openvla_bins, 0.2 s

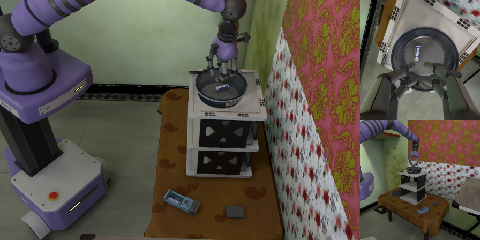R 134 -154 1147, -5 63 77, 50 68 -53, 16, tips 18 -17 146, 18 15 146, -18 15 146, -18 -15 146. Camera 1146, 1 -71 -71

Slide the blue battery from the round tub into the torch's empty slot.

137 121 142 134 141 146 44 128 128 128 128 128 128 128 128 128 128 128 128
